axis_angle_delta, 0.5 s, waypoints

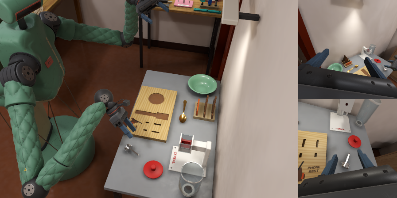R 650 -448 926, 63 -41 -66, -11 -89 45, 62. L 761 73 1247, 71 -68 -17, -71 -68 -20, 110. Base. Camera 759 -1217 1958, -3 69 -72, 100 4 0

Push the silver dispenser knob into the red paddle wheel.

right position: -4.5 0.7 -5.1; rotation: 0.52 -0.49 -0.69 38.8
left position: 0.0 0.0 0.0
base: 0.0 0.0 0.0
